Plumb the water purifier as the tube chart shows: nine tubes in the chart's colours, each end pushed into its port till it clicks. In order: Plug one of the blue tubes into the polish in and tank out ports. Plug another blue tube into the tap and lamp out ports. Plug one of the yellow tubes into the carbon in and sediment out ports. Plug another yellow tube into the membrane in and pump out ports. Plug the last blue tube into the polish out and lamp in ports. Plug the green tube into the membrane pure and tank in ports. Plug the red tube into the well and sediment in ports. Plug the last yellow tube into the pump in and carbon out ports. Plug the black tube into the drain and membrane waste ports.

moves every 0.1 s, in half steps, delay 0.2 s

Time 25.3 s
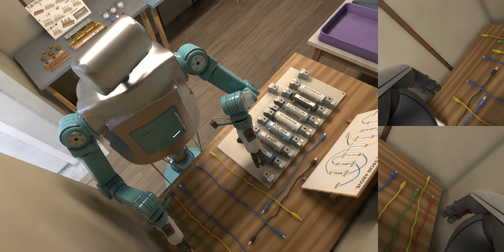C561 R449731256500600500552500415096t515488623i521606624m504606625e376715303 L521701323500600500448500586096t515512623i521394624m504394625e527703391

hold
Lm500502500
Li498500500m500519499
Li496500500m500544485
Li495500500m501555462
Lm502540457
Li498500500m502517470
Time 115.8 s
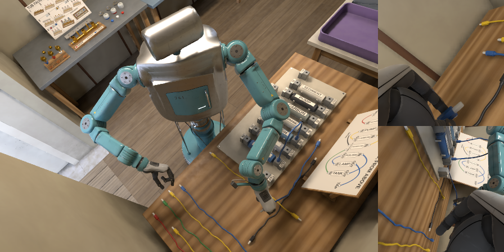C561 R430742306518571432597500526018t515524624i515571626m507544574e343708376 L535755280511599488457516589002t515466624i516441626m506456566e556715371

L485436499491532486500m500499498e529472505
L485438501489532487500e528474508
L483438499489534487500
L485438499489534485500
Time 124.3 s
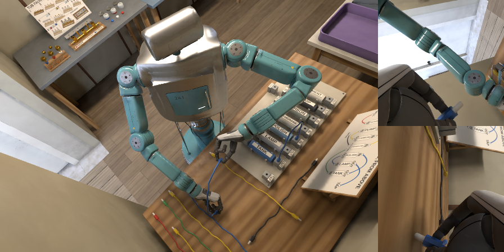C561 R481779281515572432598480501004t515532624i516558625m507544573e400727358 L494710321462553424589500455003t515466624i516441626m507455562e585694392

R490480501503496501500m500500497 L502518493501492502500
R479464507504490505500m500500497 L502532487501484502500
R466448513504486507500 L503548482500476500500
R454436526504482507500m500500497 L503562476503470501500
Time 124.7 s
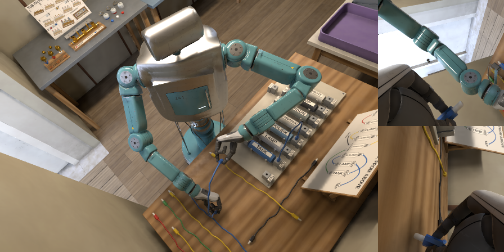C561 R480777281516572433598480502003t515533624i517558625m507544569e398727358 L494712320464553423590500457003t515466624i516441626m507455562e585694392

R444430535505478509500 L503570472503466501500
R442430540508476510500m500500497 L503574472503466501500
R445428544508476510500 L503574470501464502500
R454426545507476508500m500501498 L502574468501462502500
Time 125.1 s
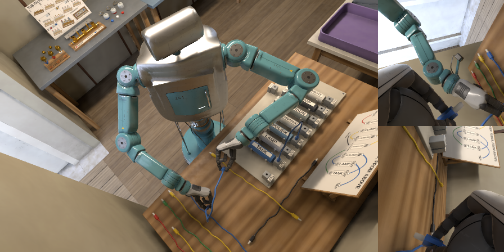C561 R471764286520575437598486514003t515533624i517558625m507544566e383721355 L495725315480554418597501477003t515466624i516441626m507455562e584699392

R463424546507478508500 L499576466503462501500
R475418546508478510500 L497576467503462501500
R486414547508478510500 L493574466503462501500
R494412546508476510500 L485570463503462501500
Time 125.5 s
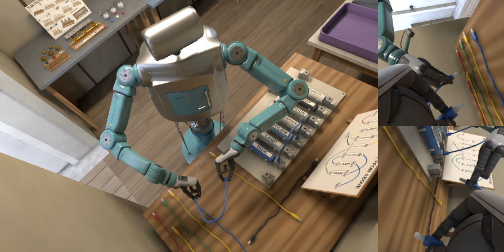C561 R462751295524579444596491528003t515533624i517558625m507545564e370712355 L496738309498555416600503500003t515466624i516441626m507455562e576714392

R496412546508476510500 L477568461502462499500
R499412547507478508500 L468566460502464499500
R503414547507478508500 L461562460503466501500
R504422543507480508500e511452482 L460560461501470502500
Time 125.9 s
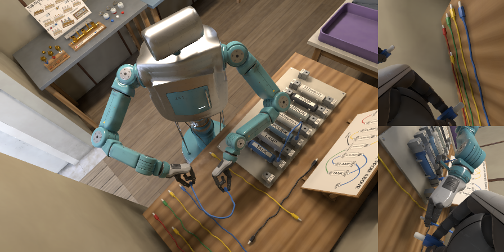C561 R459730306527584453589497545004t515533624i517558625m507545563e367702352 L494756300522557421595504530003t515466624i516441626m507455562e560732392

R504432537507482508500e511456484 L461560465500478500500
R503452527504488505500e511470488 L468558473502486499500
R504470518503492503500 L472554480
R503484508 L479544488
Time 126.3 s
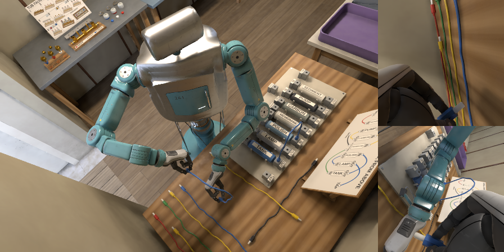C561 R459714316528587460582500557004t515533624i517558625m507545563e368692349 L486769292538558428587505549003t515466624i516441626m507455562e539742390

L486534496
R500500500 L494522500500500500500
L497514499
Rt504516495m500500499 L497506499
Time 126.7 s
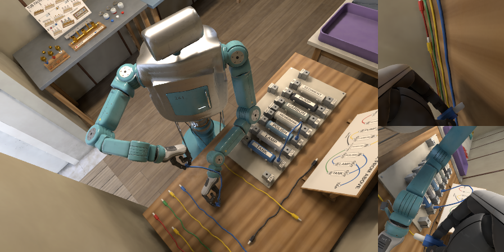C561 R460710318528588462580500560004t515533624i517558625m507545563e369690348 L481779289540559429586504552003t515466624i516441626m507455562e530743389

Lt504483495
hold
hold
hold
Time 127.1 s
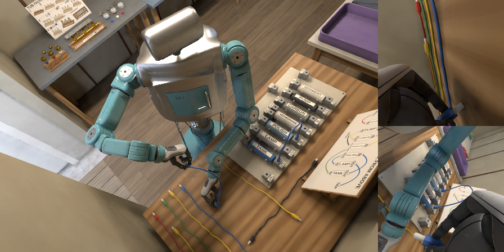C561 R460710318528588462580500560004t516533624i517558625m507545563e369690348 L481780289540558429586504552003t514466624i516441626m507455562e529744389

hold
hold
Lt502490497i501509497
L500500500505500503500t500499500i500501500
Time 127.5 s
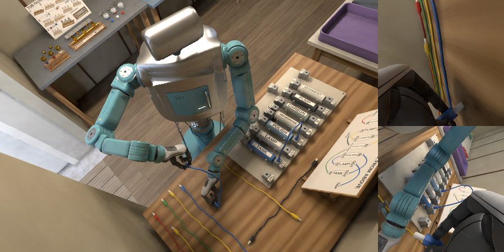C561 R460710318528588462580500560004t516533624i517558625m507545563e369690348 L481780289540558429586504552003t515466624i516441625m507455562e529744389

L502498499513500508500t500501500i500499500
L502494499522500514500t500501500i500499500
L501492502527500516500t500502500i500498500
L501490502529502518500t500506500i499493500m500500502
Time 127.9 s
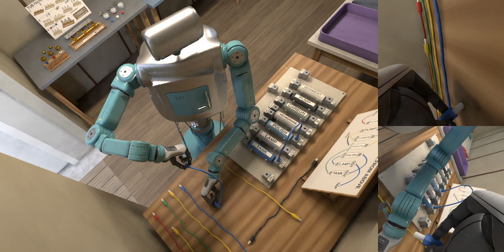C561 R460710318528588462580500560004t516533624i517558625m507545563e369690348 L481780289538563432585504552006t514468625i516440626m507455562e530743388

L500492500524502515500t500508500i499491500m500501507
L502494499518500511500m500501505
L502498499511500507500m500501507
Lt501501500m500500505
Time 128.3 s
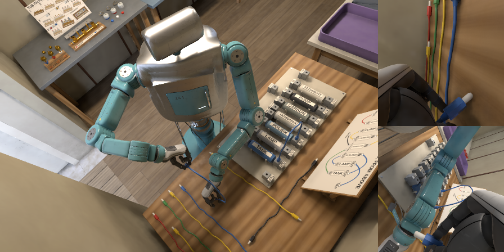C561 R460710318528588462580500560004t517533624i517558625m507545563e369690348 L481779290529578445585505552013t514473625i515434626m507455565e534738383

Lm500500505
hold
hold
hold
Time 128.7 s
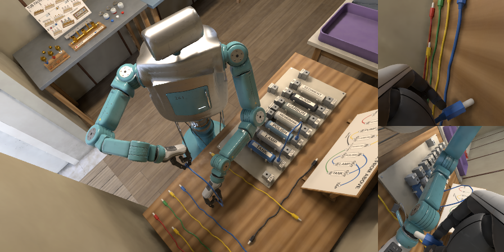C561 R460710318528588462580500560004t517533624i517558625m507545563e369690348 L481779290527582449585505552017t515476625i515431626m507456572e535737381

hold
hold
hold
hold
hold
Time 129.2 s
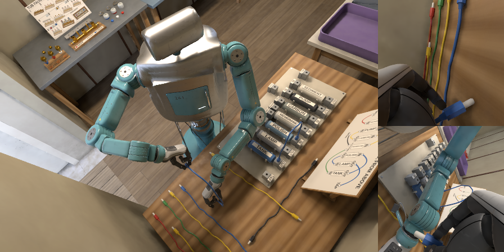C561 R460710318528588462580500560004t517533624i517558625m507545563e369690348 L481779290527582449585505552018t515476625i515431626m507456574e535737381

L499500504501500502500
L499500509503500503500
L499500515504498507500
L498500520505498509500
L497500518505498509500
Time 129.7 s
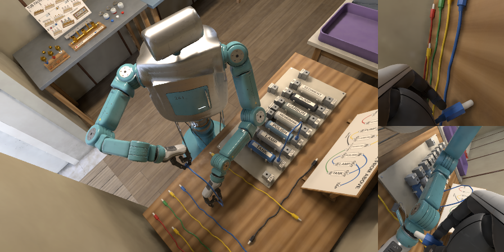C561 R460710318528588462580500560004t517533624i517558625m507545563e369690348 L481779291526582449585505552018t515476625i515431626m507456574e535737382

L500500513
L498500507501500504500
L499500503501500502500
hold
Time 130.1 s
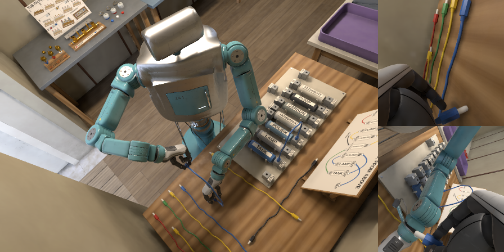C561 R460710318528588462580500560004t517533624i517558625m507545563e369690348 L480779295522585452584508553018t515476625i515431626m507456574e537739384

hold
L499500498t500496500i500504500
L501500497501500497500t500494500i500507500
Lt500494500
Lt500495500i501507500
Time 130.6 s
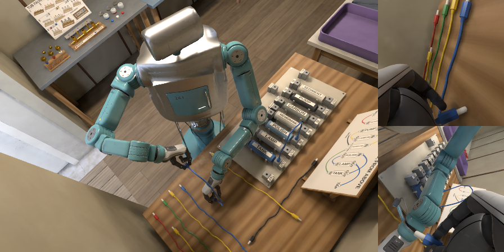C561 R460710318528588462580500560004t517533624i517558625m507545563e369690348 L480779295521586453584509554015t515474625i515432626m507456574e537739384

L500502500t500495500i501507500
Lt500495500i501507500
Lt500498499i500503499
Lt500492498i501508497m500500499
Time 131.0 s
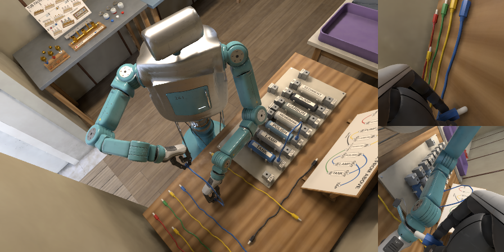C561 R460710318528588462580500560004t517533624i517558625m507545563e369690348 L480779295522586453584508554005t515468625i516440626m507456574e537738384

Lt501486495i502514494m500500497
L500500500t502482494i503517493
Lm500500497
Lt502482494i503517494m500500497
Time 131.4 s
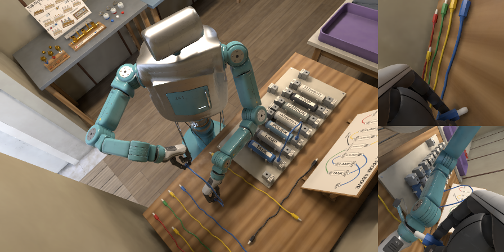C561 R460710318528588462580500560004t517533624i517558625m507545563e369690348 L480779295522586453584508554003t515467624i516442625m507456572e537739384

R492504496497502499500 L503494501497504499500m500500497
R483512493492504496500t501516495 L507488502495508497500m500500497
R469522489487508494500 L514478504491512497500
R458532482482512491500 L518468504486518496500m500500497
R458546474477516489500 L520460510481522494500
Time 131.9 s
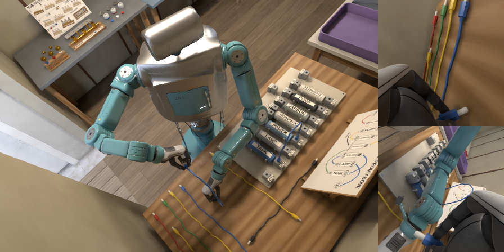C561 R458711317529587460581501559004t517533624i517558625m507545563e367691349 L481778295522585451586508551003t515467624i516442626m507456568e538738384

R465558470475518487500 L522454516480526492500m500500497
R478570465475520487500 L520452521480528492500
R492576463473520488500 L517452526478528491500
R502580461473520488500 L516454528478528491500m500499499
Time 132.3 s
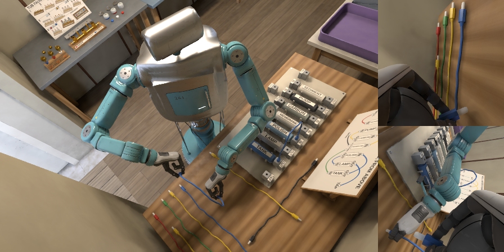C561 R450720311530577444587502549004t516533624i517558625m507545563e356698357 L485769297517577438593509536003t515467624i516442626m507456565e549735386

R506582460472520486500 L514452529480528492500
R506576462475518487500 L514452529480526492500
R507564470478514491500 L514454529478526492500
R503546478485512492500 L513458525481524494500
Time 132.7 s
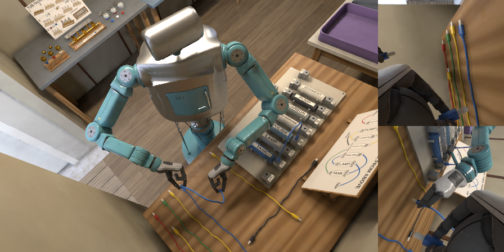C561 R449734303527564428593502537004t516533624i517558625m507545563e354709364 L487760302508566425598507517004t515467624i516442626m507455563e562729389

R502528487490508495500 L509464522485522492500
R502514493 L507476515490516495500
L505484509493510498500
hold
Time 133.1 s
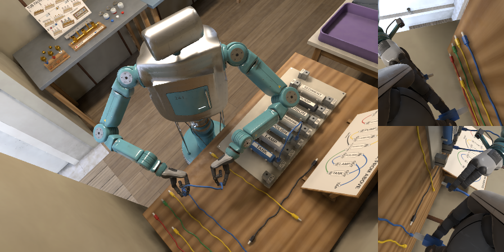C561 R450746297523551417596500527004t516533624i517558625m507545563e356718368 L490750307497554416600502498004t515467624i516442626m507455563e571721391

L501498502
hold
hold
hold
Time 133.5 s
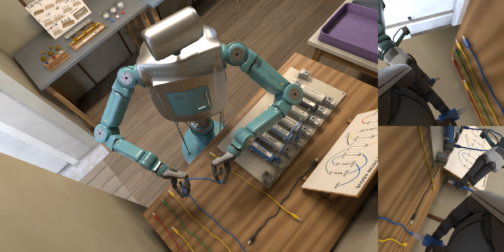C561 R450747296523550416596500526004t516533624i517558625m507545563e357719369 L490747309493550414600500492004t515467624i516442626m507455563e574718392

hold
hold
hold
hold
Lt503482494
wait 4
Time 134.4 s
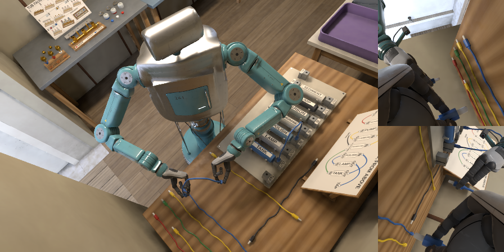C561 R450747296523550416596500526004t516533624i517558625m507545563e357719369 L490747309493550414600500492004t516467624i516442626m507455563e574718392

hold
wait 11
Rt503517494
hold
hold
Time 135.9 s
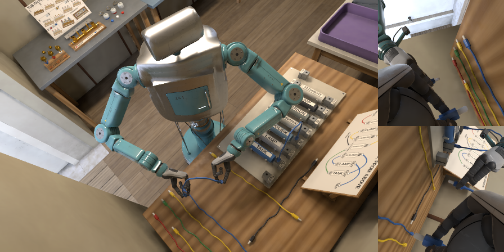C561 R450747296523550416596500526004t516533624i517558625m507545563e357719369 L490747309493550414600500492004t516467624i516442626m507455563e574718392

hold
hold
hold
hold
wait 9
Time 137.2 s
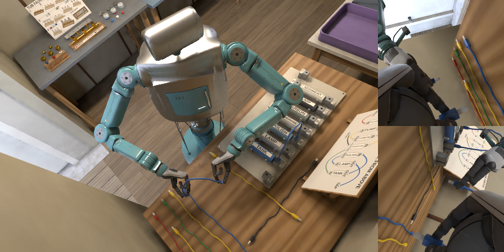C561 R450747296523550416596500526004t516533624i517558625m507545563e357719369 L490747309493550414600500492004t516467624i516442626m507455563e574718392

hold
hold
hold
hold
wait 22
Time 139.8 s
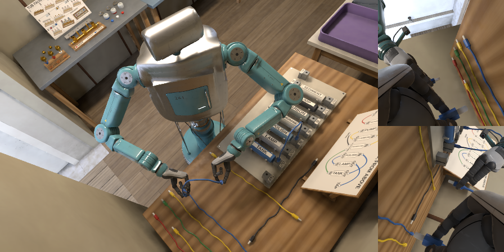C561 R450747296523550416596500526004t517533624i517558625m507545563e357719369 L490747309493550414600500492004t516467624i516442626m507455563e574718392

hold
hold
hold
hold
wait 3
